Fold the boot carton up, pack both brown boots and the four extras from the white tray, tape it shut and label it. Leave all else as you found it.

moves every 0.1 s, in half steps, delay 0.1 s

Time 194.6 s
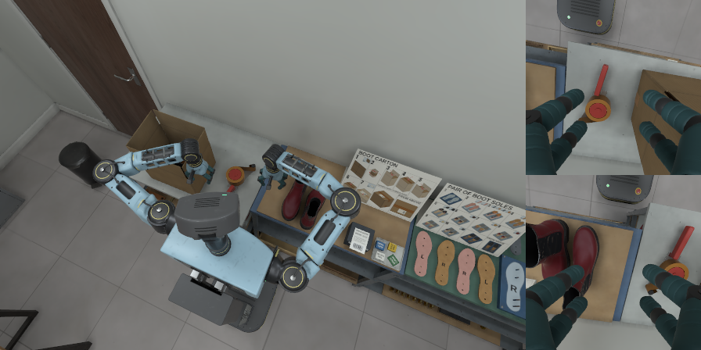C563 R513773371500600500403500524055t518464631i519536631m481536631r481464631e570707318 L435772378500600500403500524056t519536631i519464631m481464631r481536631e364727356

B502458500
B502465500
B501473500
B501480500
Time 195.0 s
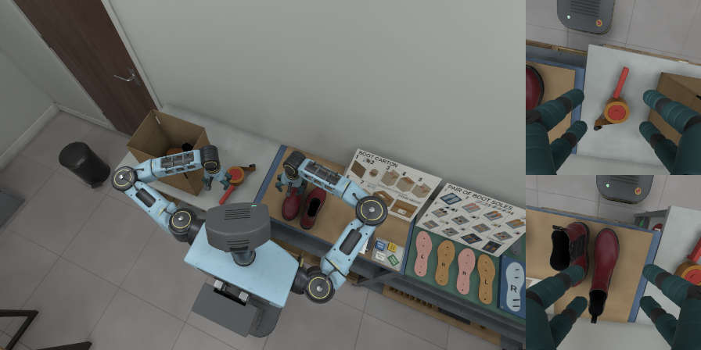C563 R529773365500600500403500524055t518464631i519536631m481536631r481464631e584707312 L451773372499600500403500524056t519536631i519464631m481464631r481536631e379727351

B500488500
B500494500
B500495500
B502490500
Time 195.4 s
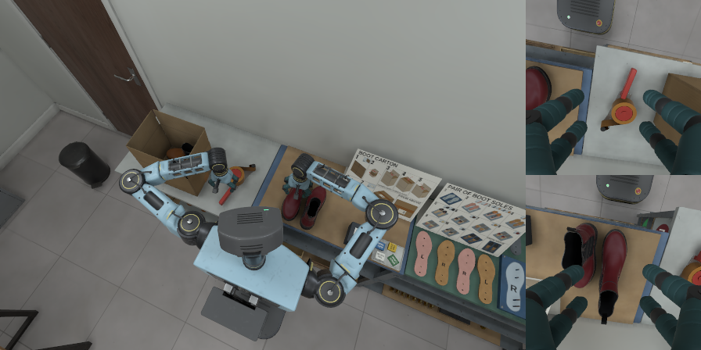C563 R533773363500600500403500524055t518464631i519536631m481536631r481464631e588707311 L455773370500600500403500524056t519536631i519464631m481464631r481536631e382727349

B503481500
B503473500
B504465500
B505459501
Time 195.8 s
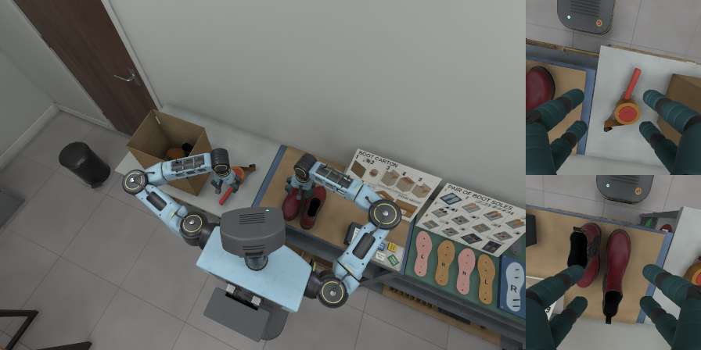C563 R538773362501600499403501524056t518464631i519536631m481536631r481464631e595707309 L460773369500600500403500524056t519536631i519464631m481464631r481536631e389727348

B505453501
B506447501
B507442501
B507439501
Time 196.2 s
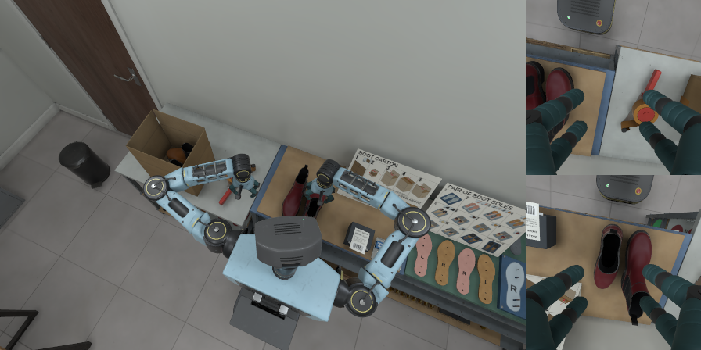C563 R561773355500600500403501524056t518464631i519536631m481536631r481464631e620707302 L483773361500600500403500524056t519536631i519464631m481464631r481536631e414727340

B507436501
B508433501
B508431501
B508430501
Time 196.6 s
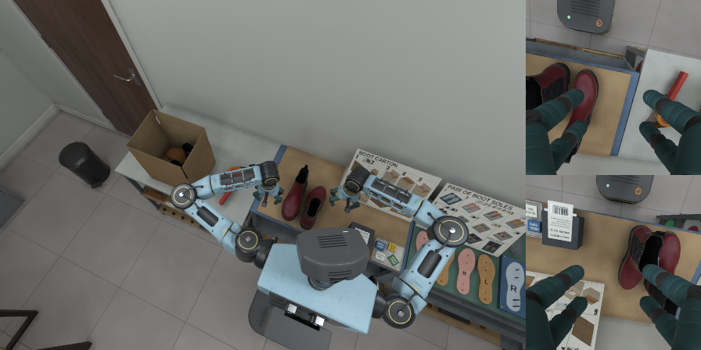C563 R588773347500600500403500523056t518464631i519536631m481536631r481464631e647707294 L510773353500600500403500523056t519536631i519464631m481464631r481536631e441727331

B508430501
B508431501
B508433501
B508436501
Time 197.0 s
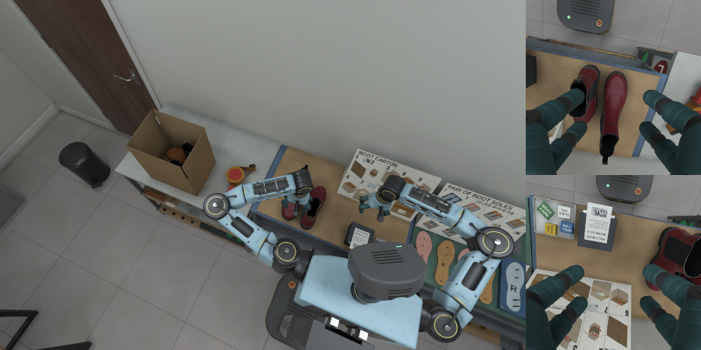C563 R616773338500600500403500523056t518464631i519536631m481536631r481464631e675707286 L538773345500600500403500523056t519536631i519464631m481464631r481536631e469727322

B507440501
B506444501
B506449501
B506455500
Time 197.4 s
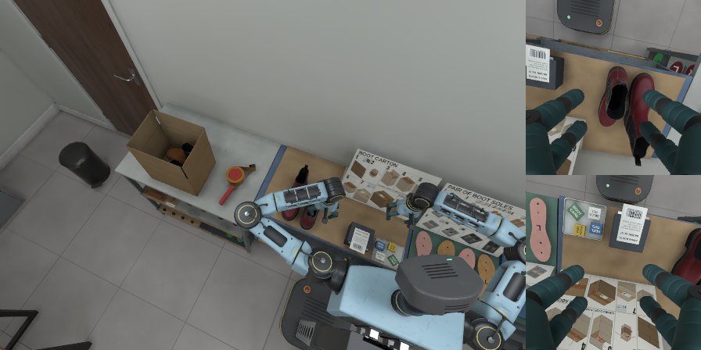C563 R638773332500600500403500523056t518464631i519536631m481536631r481464631e693707281 L560773338500600500403500523056t519536631i519464631m481464631r481536631e487727317

B505461500
B503468500
B502475501
B502483501
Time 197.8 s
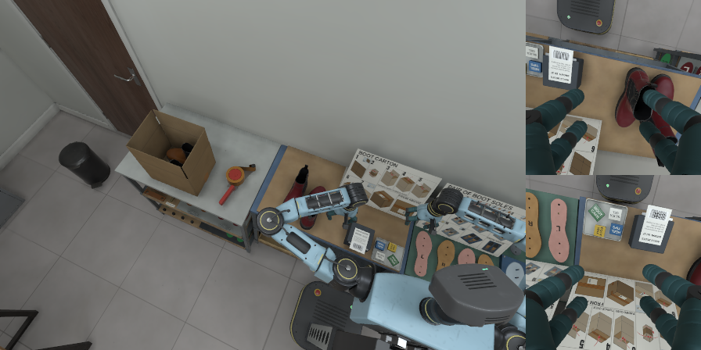C563 R656773327500600500403500523056t518464631i519536631m481536631r481464631e712707275 L578773333499600500403499523056t519536631i519464631m481464631r481536631e506727311

B502490500
hold
hold
hold
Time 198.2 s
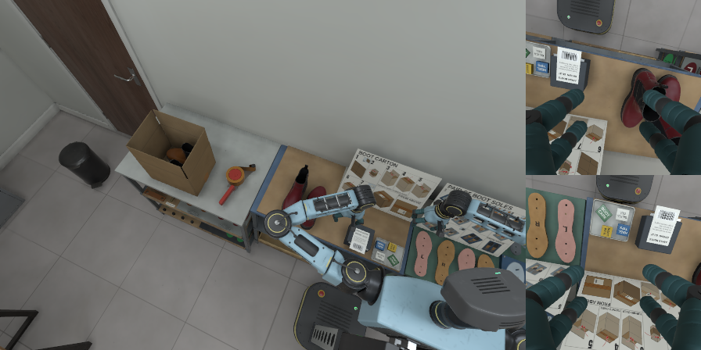C563 R659773326500600500403500523056t518464631i519536631m481536631r481464631e715707275 L582772332500600500403500523056t519536631i519464631m481464631r481536631e508727311

hold
hold
hold
hold
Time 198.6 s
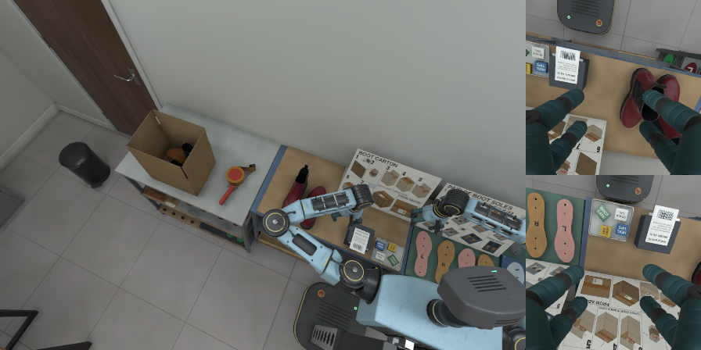C563 R658773326500600500403500523056t518464631i519536631m481536631r481464631e715707275 L581773332500600500403500523056t519536631i519464631m481464631r481536631e508727311

hold
hold
hold
hold
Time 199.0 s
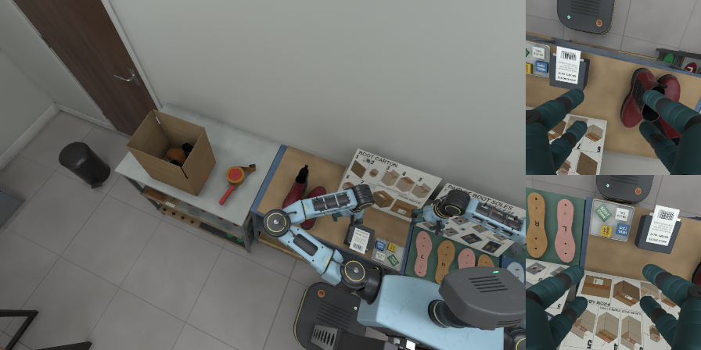C563 R659773326500600500403500523056t518464631i519536631m481536631r481464631e714707275 L581773332500600500403500523056t519536631i519464631m481464631r481536631e508727311

hold
R503514494500492500500t500505500i500495500m500495500r500505500
R505532493500482500500
R507564491500464500500t500505500r500505500
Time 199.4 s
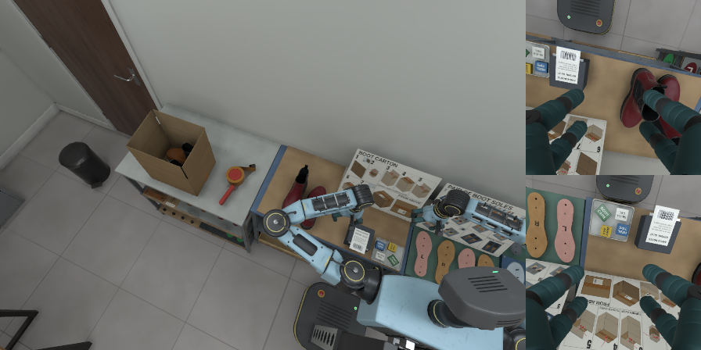C563 R659774326500600500402500520052t518466631i519534631m481534631r481466631e715708275 L581773332500600500403500523056t519536631i519464631m481464631r481536631e508727311

R509590489500448500500t500504500i500494500m500494500r500506500
R510620485500430502500t500512498i500482496m500482496r500518496e507556509
R512640481500418502500t500504499i500493499m500493499r500507499e505562510
R514650480502412502500t500497501i500503501m500503501r500496501
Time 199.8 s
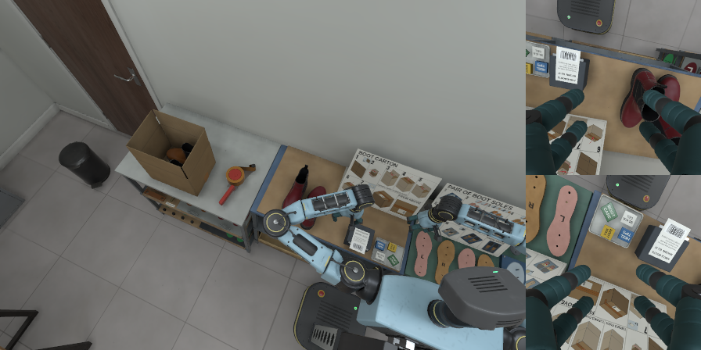C563 R660790325500600499401500488031t518475630i519523629m481523630r481477630e716717277 L581773332500600500403500523056t519536631i519464631m481464631r481536631e508727311

R514654478502410500500m500509502r500491502
R514654478502410500500
R514654480502412500500e489576507
R512642483502418502500e483568508
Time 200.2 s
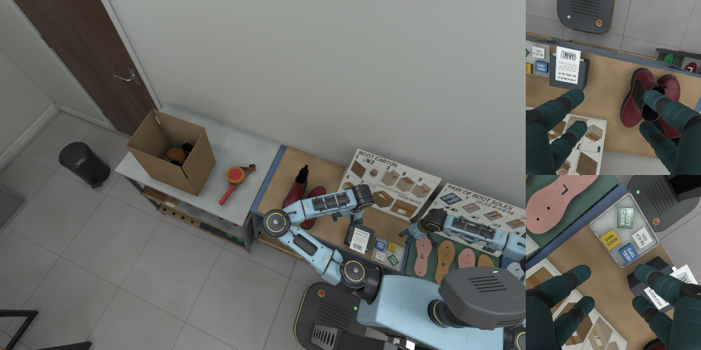C563 R662817322500600499421500439043t518470631i519529631m481529631r481471631e715730278 L581773332500600500403500523056t519536631i519464631m481464631r481536631e508727311

R512624485502428502500
R509592487502444500500
R507564489502462500500
R503534494502480500500
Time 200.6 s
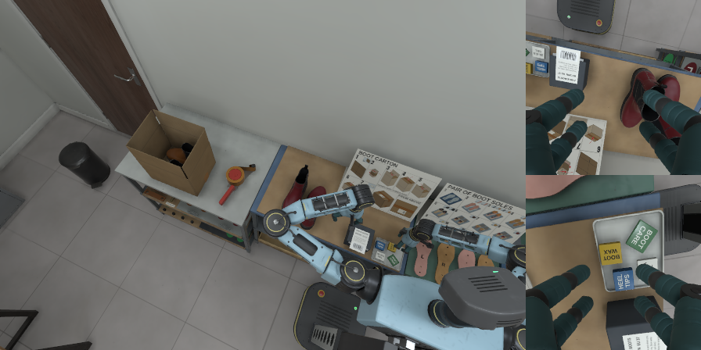C563 R664838320500600499452499412043t518470631i519529631m481530631r481471631e712739279 L581773332500600500403500523056t519536631i519464631m481464631r481536631e508727311

hold
hold
hold
R502510498
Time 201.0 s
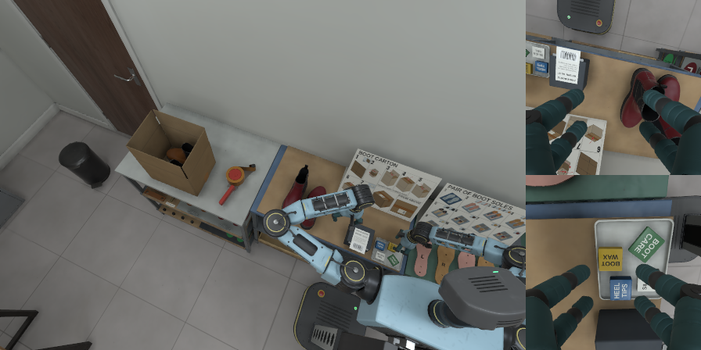C563 R664841319500600500457500410043t518470631i519529631m481530631r481471631e712741279 L581773332500600500403500523056t519536631i519464631m481464631r481536631e508727311

R504524498
R504548500
R504566502502498500500
R504576502
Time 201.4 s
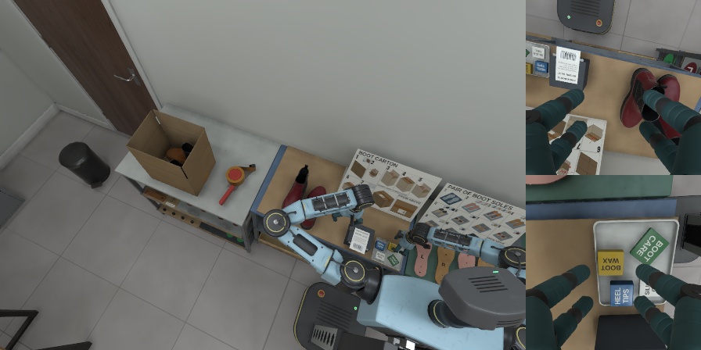C563 R665848320500600500457500410043t518470631i519529631m481530631r481471631e710745279 L581773332500600500403500523056t519536631i519464631m481464631r481536631e508727311

R504576500e470548501
R504566498e472540501
R502550498
R502530498
